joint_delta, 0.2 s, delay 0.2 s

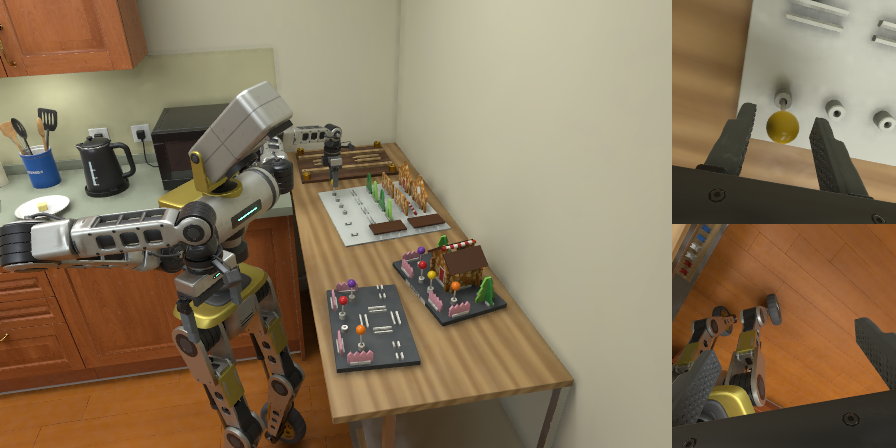R joints 8 121 17 123 -50 93 -144, 288 -319 302, 0 0 -100, 0 -100 0, 110. L joints 87 134 -100 68 -84 80 -23, -53 718 72, 0 0 -100, 70 -71 0, 45. Torso joints 471. Base. Camera 851 -803 914, -44 74 -51, 87 49 -3

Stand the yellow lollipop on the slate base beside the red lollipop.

L500498500496500500498474 B500500500
